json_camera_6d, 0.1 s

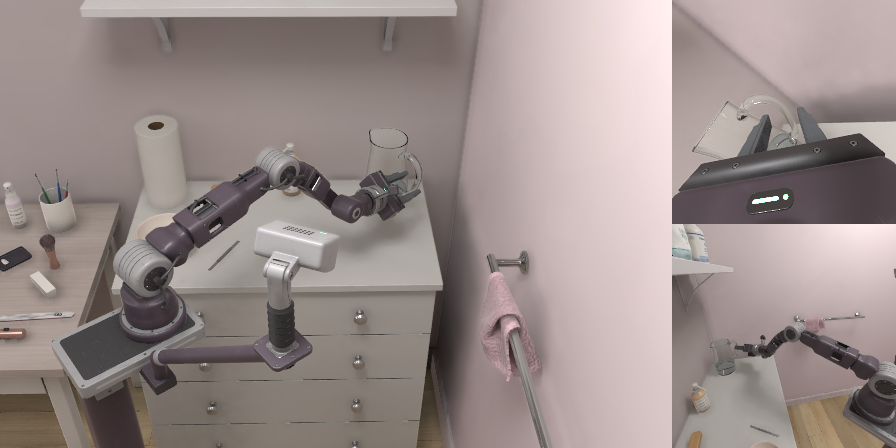R 186 -101 1876, 62 -27 74, 54 83 -15, 46. Camera 1211, 1 -79 -62
{"arm": {"position": [0.186, -0.101, 1.876], "rotation": [0.573, -0.489, -0.658, 0.536, 0.831, -0.150], "gripper": 0.046}}

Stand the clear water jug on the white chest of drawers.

{"arm": {"position": [0.162, -0.091, 1.846], "rotation": [0.576, -0.489, -0.655, 0.535, 0.831, -0.150], "gripper": 0.046}}
